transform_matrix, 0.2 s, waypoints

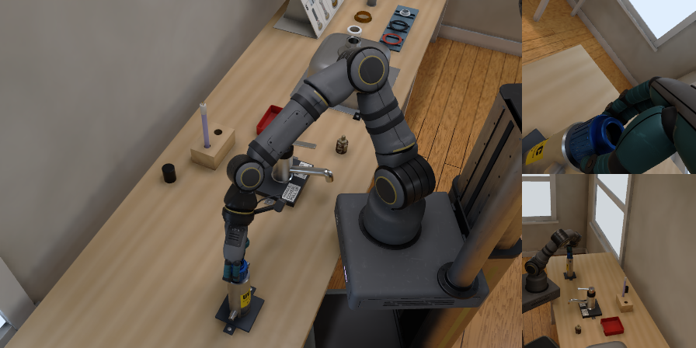R 425 147 196, -1 -1 -100, 32 95 -1, 35, tips 11 13 104, 18 61 105, 4 60 105. Base. Camera 397 707 1138, -2 -66 -75, -100 3 1
matrix: -0.948 0.317 -0.006 0.425 0.317 0.948 -0.007 0.147 0.004 -0.008 -1.000 0.196; gripper: 0.035; thumb: 0.011 0.013 0.104; index: 0.018 0.061 0.105; middle: 0.004 0.060 0.105
base: 0.000 0.000 0.000

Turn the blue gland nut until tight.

matrix: -0.661 0.751 -0.003 0.425 0.751 0.661 0.000 0.146 0.002 -0.002 -1.000 0.196; gripper: 0.020; thumb: 0.015 0.028 0.102; index: 0.017 0.052 0.104; middle: 0.004 0.055 0.104
base: 0.000 0.000 0.001
